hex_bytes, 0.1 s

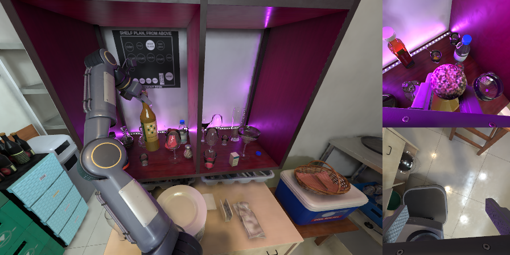R 451 334 -125, 15 99 9, 54 -1 -84, 110. L -209 208 600, 36 76 54, 83 0 -55, 30. Base. Head 58 30. Camera 839, 0 50 87, 100 0 0

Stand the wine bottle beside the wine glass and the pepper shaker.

8048008028008008000007E889C7477EB7FE812E78800800800800800
